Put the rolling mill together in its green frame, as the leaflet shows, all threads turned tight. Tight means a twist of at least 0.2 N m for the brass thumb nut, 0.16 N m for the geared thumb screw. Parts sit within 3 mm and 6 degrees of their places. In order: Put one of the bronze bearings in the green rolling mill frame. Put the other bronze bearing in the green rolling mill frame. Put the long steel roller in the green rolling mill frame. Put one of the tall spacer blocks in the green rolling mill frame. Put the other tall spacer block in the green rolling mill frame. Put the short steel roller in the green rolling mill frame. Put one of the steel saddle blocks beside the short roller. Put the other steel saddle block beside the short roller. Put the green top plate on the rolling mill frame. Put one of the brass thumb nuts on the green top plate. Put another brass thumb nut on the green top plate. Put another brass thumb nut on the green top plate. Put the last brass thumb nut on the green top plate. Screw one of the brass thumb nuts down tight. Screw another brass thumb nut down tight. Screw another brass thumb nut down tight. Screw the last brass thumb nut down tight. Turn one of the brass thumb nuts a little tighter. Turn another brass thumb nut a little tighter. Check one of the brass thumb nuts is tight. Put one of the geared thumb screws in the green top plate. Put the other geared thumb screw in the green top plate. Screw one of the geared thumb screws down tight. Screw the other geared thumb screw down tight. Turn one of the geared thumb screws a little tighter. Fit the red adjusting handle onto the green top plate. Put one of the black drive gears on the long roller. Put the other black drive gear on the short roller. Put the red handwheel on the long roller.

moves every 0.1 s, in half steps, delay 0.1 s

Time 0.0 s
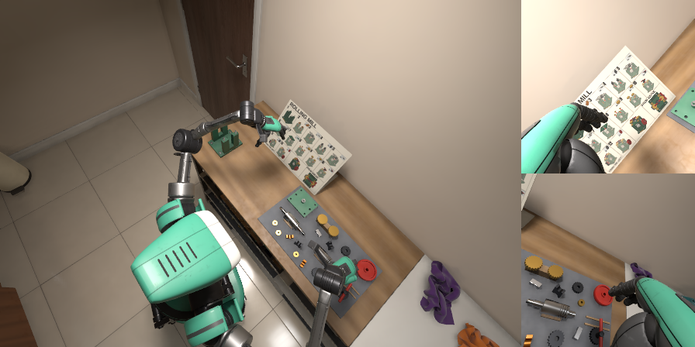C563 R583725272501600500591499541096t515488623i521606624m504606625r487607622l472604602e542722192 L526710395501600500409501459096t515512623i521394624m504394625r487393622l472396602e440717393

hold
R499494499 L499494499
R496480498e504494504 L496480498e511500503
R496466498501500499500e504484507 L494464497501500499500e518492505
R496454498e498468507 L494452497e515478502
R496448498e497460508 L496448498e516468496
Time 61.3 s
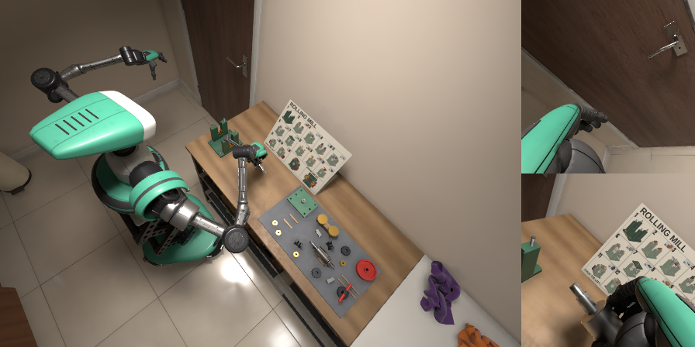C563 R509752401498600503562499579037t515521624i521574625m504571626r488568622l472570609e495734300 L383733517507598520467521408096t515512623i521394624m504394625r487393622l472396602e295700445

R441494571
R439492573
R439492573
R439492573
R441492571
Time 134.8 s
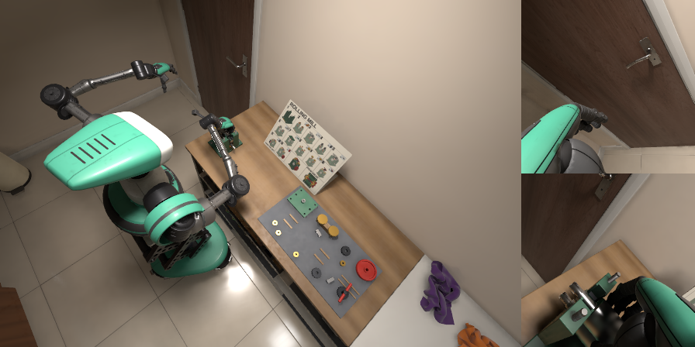C563 R470771449502600499556500583042t516520625i521579625m504574626r487571622l472572609e492742353 L400733496507598520467521408096t515512623i521394624m504394625r487393622l472396602e312700424

Rt499492500i500508500m500508499r500511500l501509500
Rt499494500i500506500m500505500r500509500l500508500
Rt500498500i500501500m500502500l500505500
Ri500497500
Ri500495500
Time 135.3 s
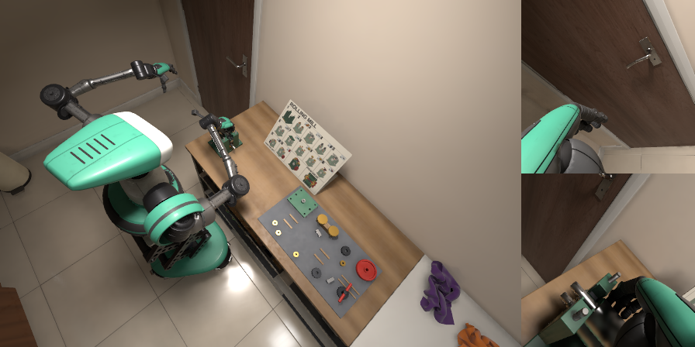C563 R470771449502600499556500583056t515512625i521586625m504581626r487581622l473583609e492742353 L400733496507598520467521408096t515512623i521394624m504394625r487393622l472396602e312700424

R500496500i500496500
R500474500e504484504
R501448499e508472509
R503420497500498500500e511460512
R508410488e524444505
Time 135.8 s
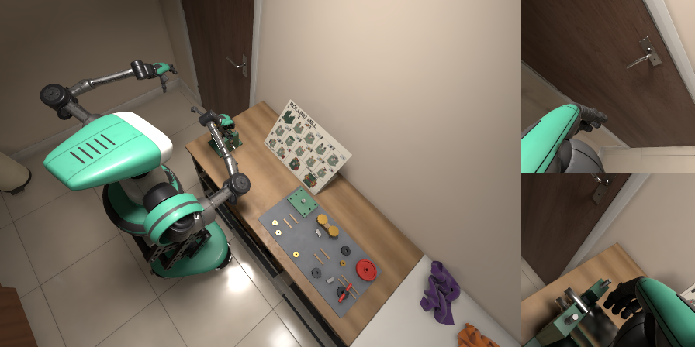C563 R470764448502600499556500583054t515512625i521581625m504581625r487582622l472583609e493739354 L400733496507598520467521408096t515512623i521394624m504394625r487393622l472396602e312700424

R531434454500490500500e549462468
R558472419500484500500e569498422
R572494398499480501500e570518396
R573500394497478500500e562518388
R570502396499478499500
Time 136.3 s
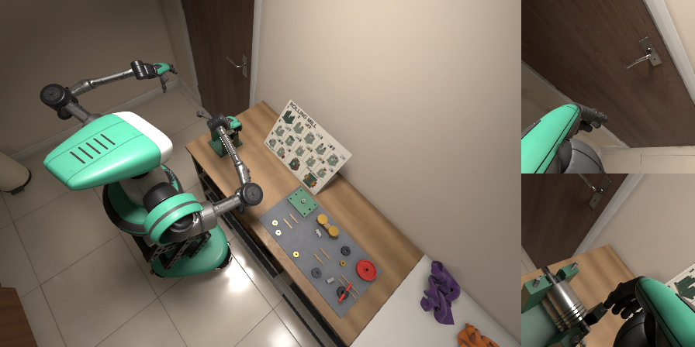C563 R482753431502600499545500589054t515512625i521581625m504581625r487582622l473583609e506733341 L400733496507598520467521408096t515512623i521394624m504394625r487393622l472396602e312700424

R569502398499478499500e537520378
R570502399497478500500
R572502398497480500500
R573502397499480499500
R572502395500478500500
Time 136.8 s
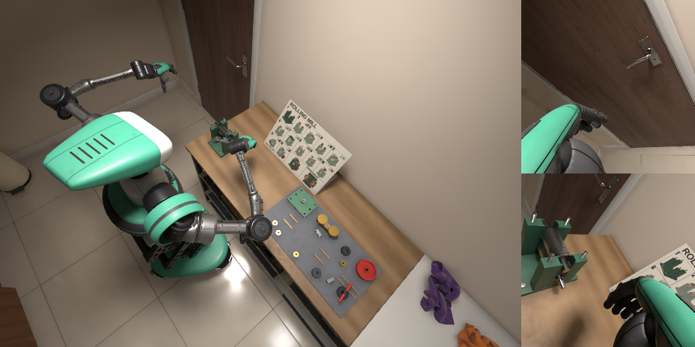C563 R501753404504600499527500596054t515512625i521581625m504581625r487582622l473583609e515737309 L400733496507598520467521408096t515512623i521394624m504394625r487393622l472396602e312700424

R570502396500478500500
R570500396499480499500
R572500398499480499500
R572500398497478500500
R570500399499478501500
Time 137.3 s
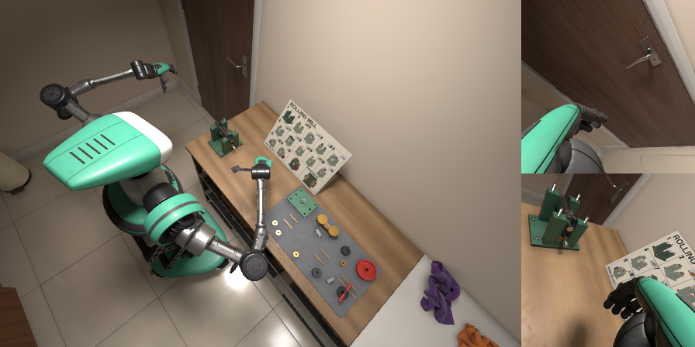C563 R520753377505600500508500600054t515512625i521581625m504581625r487582622l473583609e512729275 L400733496507598520467521408096t515512623i521394624m504394625r487393622l472396602e312700424

R570502399500480500500
R572506398499480499500
R570510399499480499500
R567522402500480500500
R567532405500480500500
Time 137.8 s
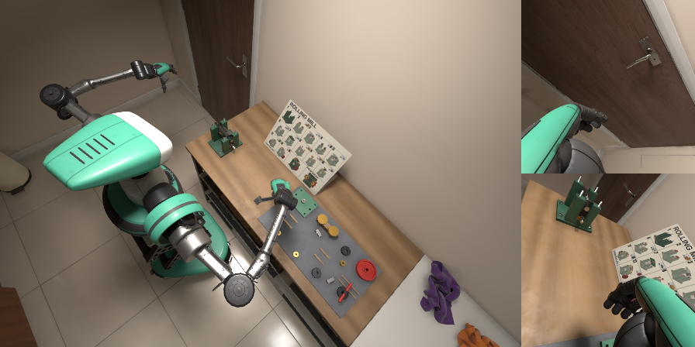C563 R538755350506600501489500599054t515512625i521581625m504581625r487582622l473583609e501713254 L400733496507598520467521408096t515512623i521394624m504394625r487393622l472396602e312700424

R566544406499480499500
R564550408500480497500
R563554409501480499500
R561554407499480499500
R561556410499482499500
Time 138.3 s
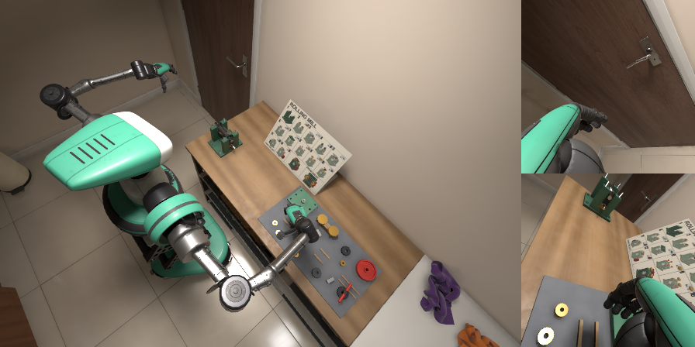C563 R556767325507600503471499596054t515512625i521581625m504581625r487582622l473583609e498707251 L400733496507598520467521408096t515512623i521394624m504394625r487393622l472396602e312700424

R558554416499482499500
R549544427499484499500
R540534443499488499500
R522520468
hold
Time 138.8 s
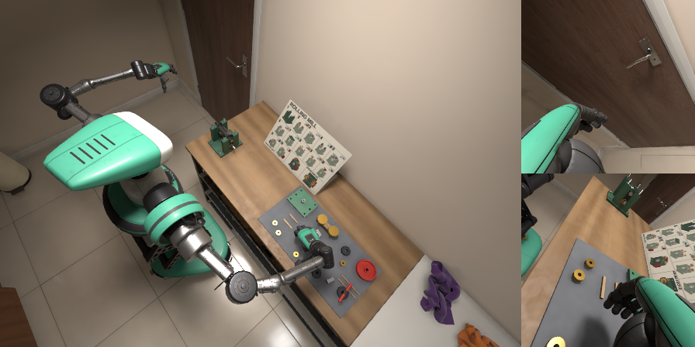C563 R569779305507600504459499591054t515512625i521581625m504581625r487582622l473583609e502717256 L400733496507598520467522408096t515512623i521394624m504394625r487393622l472396602e312700424

R500500500497498500500
hold
hold
hold
hold
hold
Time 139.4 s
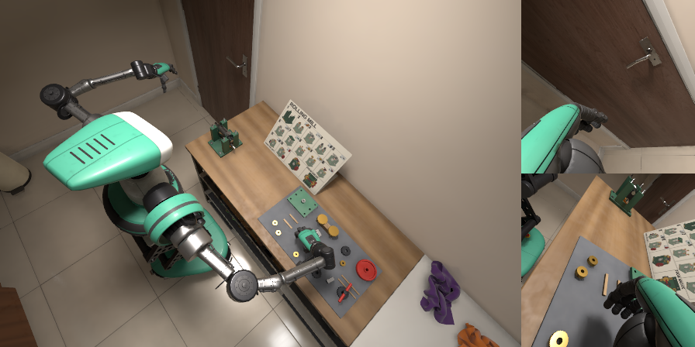C563 R569779305507600503458500591054t515512625i521581625m504581625r487582622l473583609e503719257 L400733496507598520467521408096t515512623i521394624m504394625r487393622l472396602e312700424

R500500503
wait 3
Ri500501500
Rt500494500i501507501m501504500r500494498l500499500
Rt500486501i502515501m501512501r501476488l502483498
Rt500480499i503521499m502520500r502460465l505463484
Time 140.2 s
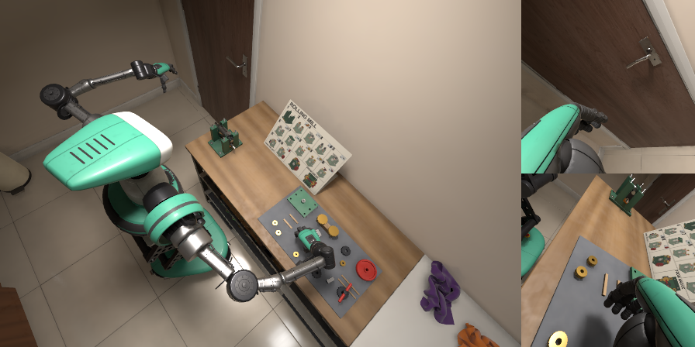C563 R569779305507600503458500591056t515511625i521583626m504582625r487580621l473583609e503719257 L400733496507598520467521408096t515512623i521394624m504394625r487393622l472396602e312700424

Rt500482498i502514499m502520500r503468452l506460464
Ri501509498r502485463l504476458
Rm501506499l501492471
Rl500499488
Rr500501495l501500495
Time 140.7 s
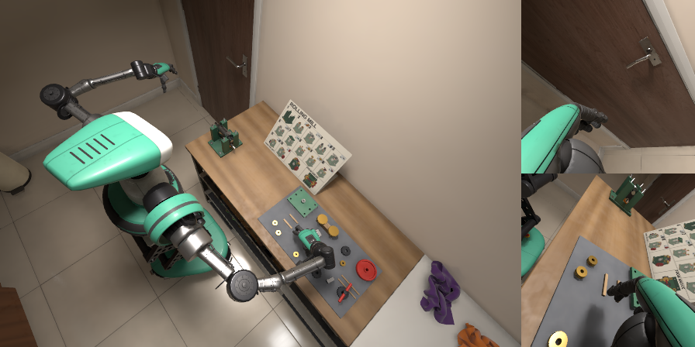C563 R569779305507600503458500591096t515488623i524605624m506606625r490540570l478538565e503719257 L400733496507598520467521408096t515512623i521394624m504394625r487393622l472396602e312700424

Rl500501496 B500497500
Rr500500498l500501497 B500490500
R503500497r500500499 B500480500
B500469500
B501460500
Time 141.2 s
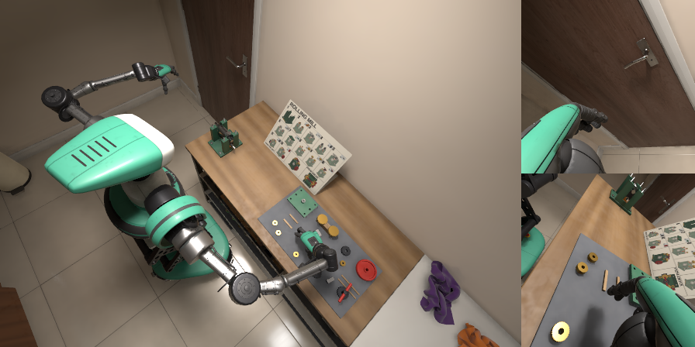C563 R572778302507600502458501591096t515488623i524606624m506606625r490540566l479539560e505719254 L403733493507598520467521408096t515512623i521394624m504394625r487393622l472396602e315700421

B501454501
B500450501
B500449501
B501450500
B501453500
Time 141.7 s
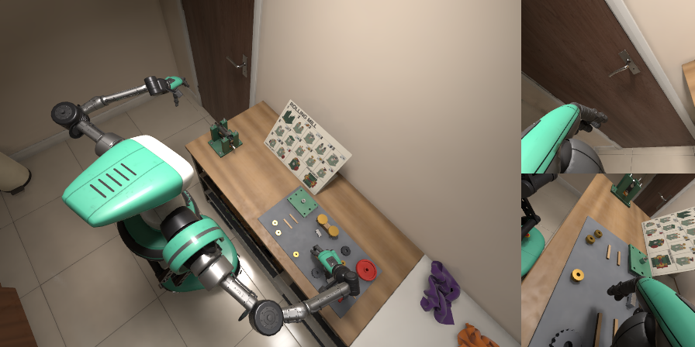C563 R590779282507600503458500591096t515488623i524606624m506606625r490540566l479539560e522719236 L420733472507598520467522408096t515512623i521394624m504394625r487393622l472396602e331700403

B500458500
B500466501
B500475500
B500486500
hold
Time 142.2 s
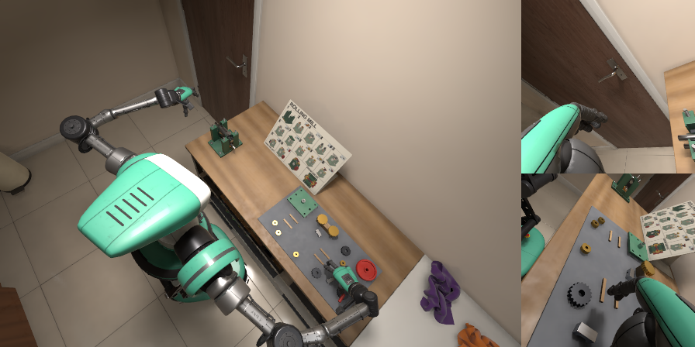C563 R602780268507600503457500591096t515488623i524606624m506606625r490540566l479539560e535719220 L432732458507598521467522408096t515512623i521394624m504394625r487393622l472396602e344700387

hold
hold
hold
hold
R502502493t500502501i500497501m500497500
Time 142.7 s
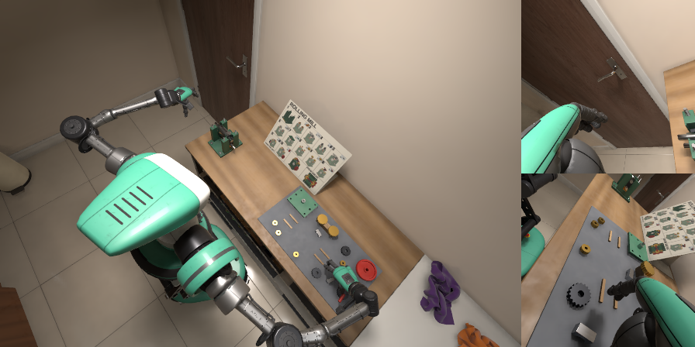C563 R602779268507600503457500591096t515488623i524606624m506606625r490540566l479539560e536719220 L432733459507598520467521408096t515512623i521394624m504394625r487393622l472396602e345700386

R500502492t500508501i500492501m500491500
Rt500511501i500489501m500487500
Rt500513500i500488500m500487500
Rt500512500i500489500m500488500
Rt500512500i500489500m500488500
